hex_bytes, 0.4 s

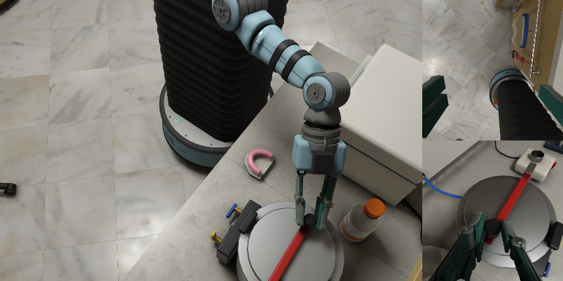R 184 765 248, -5 70 -71, -100 -1 6, 23. L 601 751 864, 0 100 0, -60 0 -80, 120. Camera 950, 0 88 47, 100 0 0

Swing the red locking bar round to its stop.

8017F58007ED7F68139057FC7F28008008007FD000
